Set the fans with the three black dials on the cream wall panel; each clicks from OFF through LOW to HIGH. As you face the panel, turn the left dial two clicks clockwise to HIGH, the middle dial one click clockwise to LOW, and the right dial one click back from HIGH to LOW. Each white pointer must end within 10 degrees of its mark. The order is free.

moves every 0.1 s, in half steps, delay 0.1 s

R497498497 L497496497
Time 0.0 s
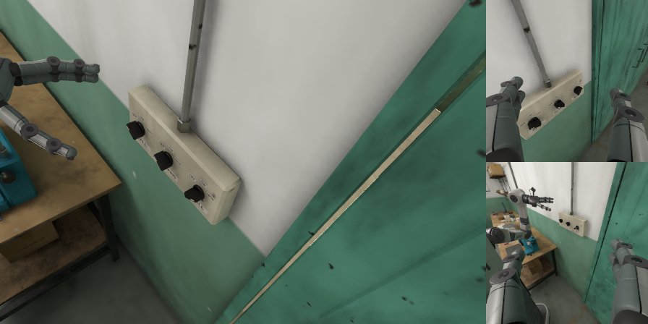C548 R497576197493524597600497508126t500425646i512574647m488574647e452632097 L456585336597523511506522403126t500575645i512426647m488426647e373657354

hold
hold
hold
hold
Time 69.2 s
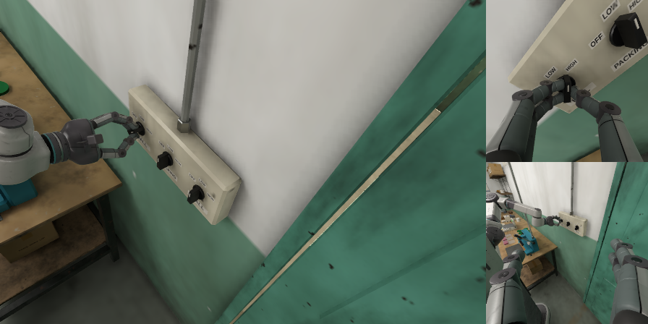C548 R497576197493524597600497508126t500425646i512574647m488574647e452632097 L466630371569524568530576442004t500511646i512490645m488490645e338581347

L498496496518508519500
hold
Lt500467478i500520491m500520490
hold
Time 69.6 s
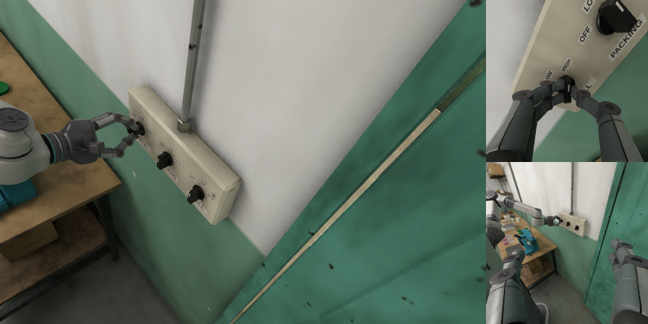C548 R497576197493524597600497508126t500425646i512574647m488574647e452632097 L466630371569524568519585451004t500511646i512491645m488491645e340577345

hold
hold
hold
hold
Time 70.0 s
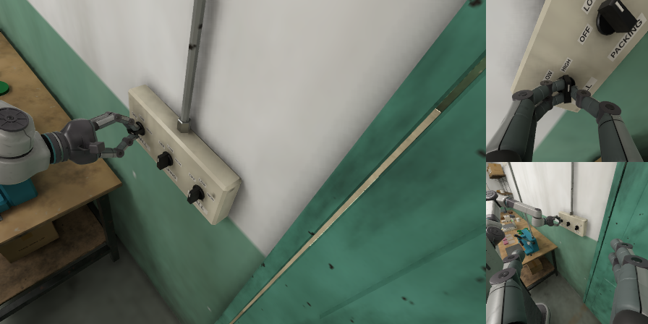C548 R497576197493524597600497508126t500425646i512574647m488574647e452632097 L466630371569524568519585451004t500511646i512490645m488491645e340577345

hold
hold
hold
hold
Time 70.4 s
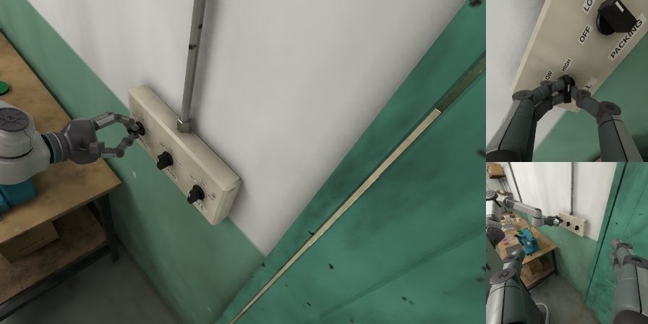C548 R497576197493524597600497508126t500425646i512574647m488574647e452632097 L466630371569524568519585451004t500511646i512490645m488491645e340577345

L497496495t500481490i500511496m500510496
L495496493t500499500i500501500m500501500
L488498486t500501500i500499500m500499500
L480498480t500501500i500499500m500499500
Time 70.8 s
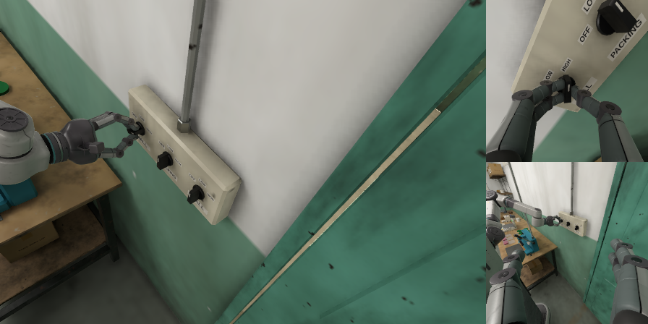C548 R497576197493524597600497508126t500425646i512574647m488574647e452632097 L465630371569524568519585451007t500513647i512489645m488489645e340577345

L477496477t500502499i500499499m500499499
L477496477i500499499m500499499
L472496475t500510500i500491501m500491501
L467498471t500514500i500485502m500485502
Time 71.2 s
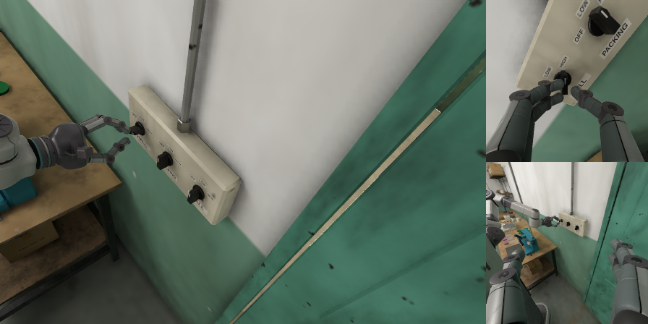C548 R496576197493524597600497508126t500425646i512574647m488574647e452632097 L462630367569524568519585451010t500514646i512488645m488488645e337576342

L475496477t500517499i500480501m500480501
L487498488i500486501m500486501
L494498495i500493500m500493500
Lt500503500
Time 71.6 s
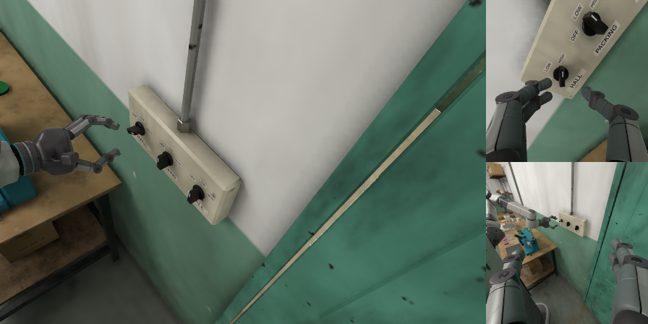C548 R496576197493524597600497508126t500425646i512574647m488574647e452632097 L457630363569524568519585451047t500532645i512468647m488469646e333574339

hold
hold
hold
hold
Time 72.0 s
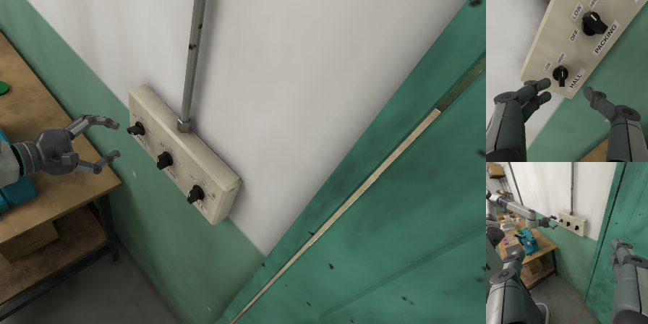C548 R497576197493524597600497508126t500425646i512574647m488574647e452632097 L457630363569524568519585451049t500534645i512468647m488468646e333574339

hold
hold
hold
hold
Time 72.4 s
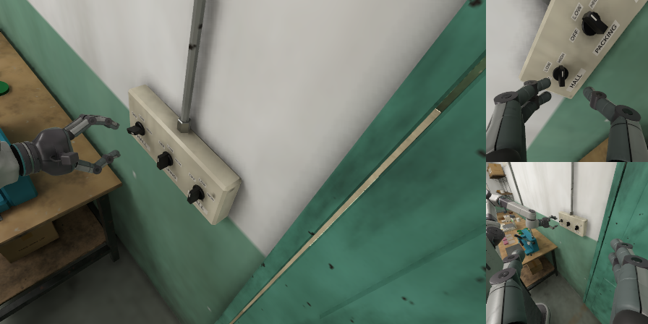C548 R497576197493524597600497508126t500425646i512574647m488574647e452632097 L457630363569524568519585451049t500534645i512468647m488468646e333574339

hold
hold
hold
hold
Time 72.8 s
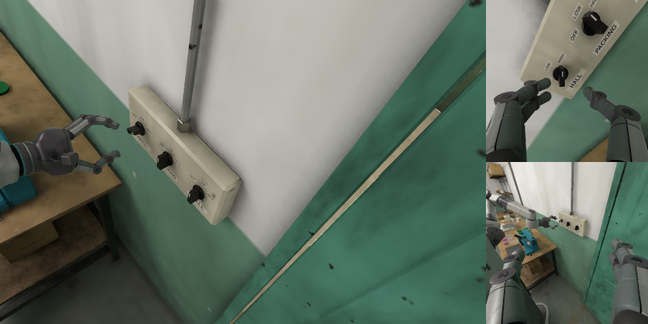C548 R497576197493524597600497508126t500425646i512574647m488574647e452632097 L457630363569524568519585451049t500534645i512468647m488468646e333574339

hold
hold
hold
hold
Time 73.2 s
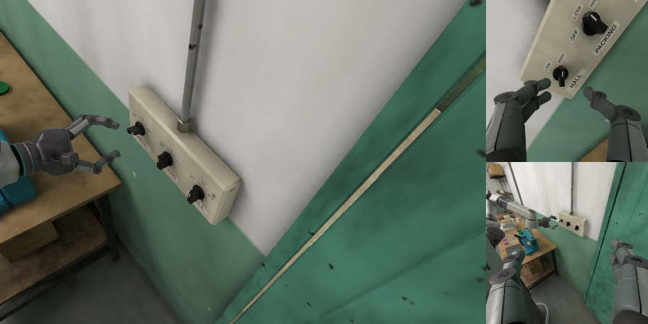C548 R497576197493524597600497508126t500425646i512574647m488574647e452632097 L457630363569524568519585451049t500534645i512468647m488468646e333574339

hold
hold
hold
hold
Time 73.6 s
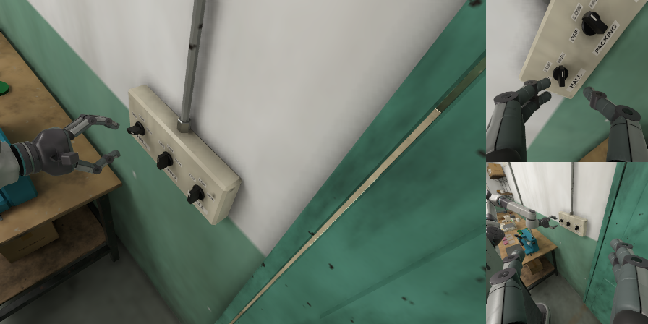C548 R497576197493524597600497508126t500425646i512574647m488574647e452632097 L457630363569524568519585451049t500534645i512468647m488468646e333574339

hold
hold
hold
hold
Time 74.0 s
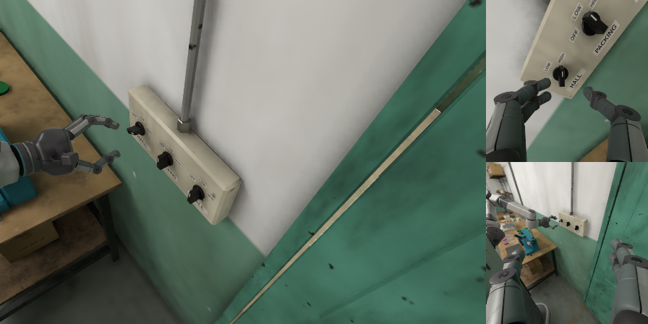C548 R497576197493524597600497508126t500425646i512574647m488574647e452632097 L457630363569524568519585451049t500534645i512468647m488468646e333574339

hold
hold
hold
hold
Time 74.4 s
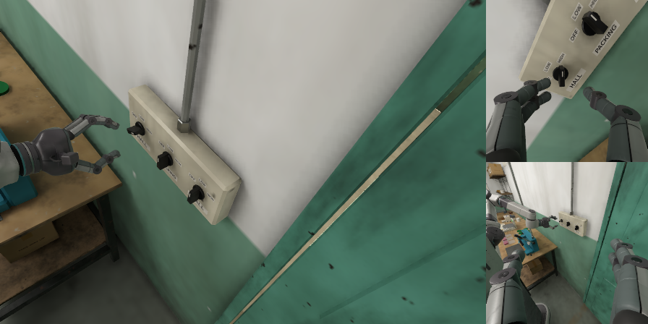C548 R497576197493524597600497508126t500425646i512574647m488574647e452632097 L457630363569524568519585451049t500534645i512468647m488468646e333574339

hold
hold
hold
hold
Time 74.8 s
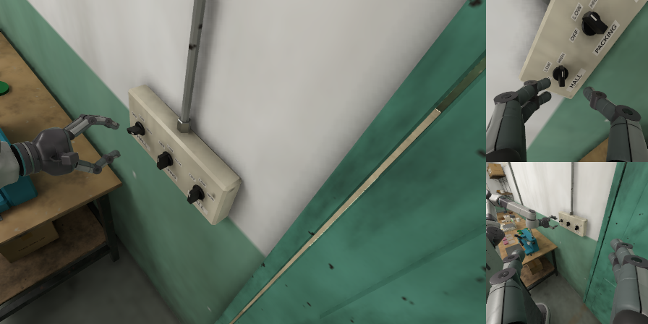C548 R497576197493524597600497508126t500425646i512574647m488574647e452632097 L457630363569524568519585451049t500534645i512468647m488468646e333574339

hold
hold
hold
hold
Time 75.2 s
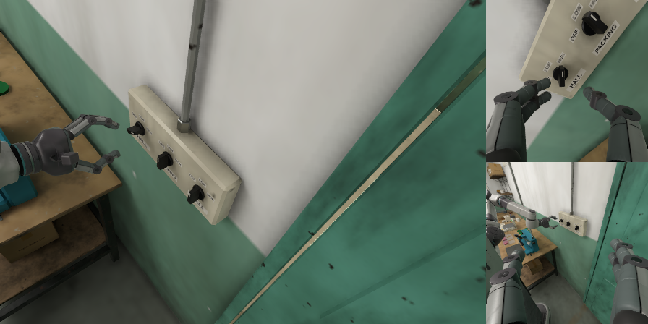C548 R497576197493524597600497508126t500425646i512574647m488574647e452632097 L457630363569524568519585451049t500534645i512468647m488468646e333574339

hold
hold
hold
hold
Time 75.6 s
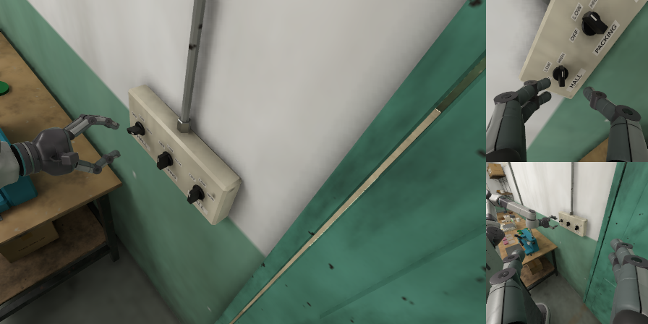C548 R497576197493524597600497508126t500425646i512574647m488574647e452632097 L457630363569524568519585451049t500534645i512468647m488468646e333574339

hold
hold
hold
hold
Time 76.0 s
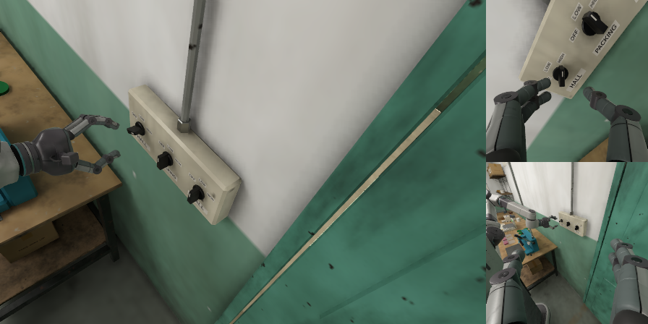C548 R497576197493524597600497508126t500425646i512574647m488574647e452632097 L457630363569524568519585451049t500534645i512468647m488468646e333574339

hold
hold
hold
hold
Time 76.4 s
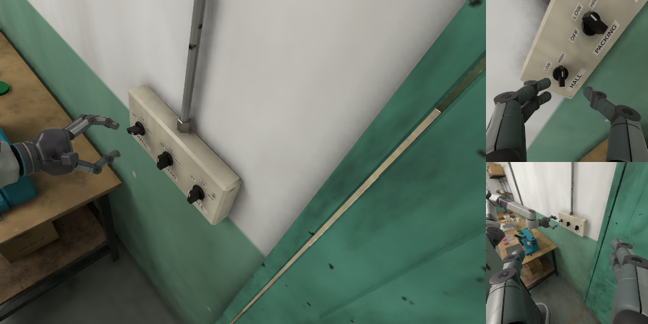C548 R497576197493524597600497508126t500425646i512574647m488574647e452632097 L457630363569524568519585451049t500534645i512468647m488468646e333574339

done
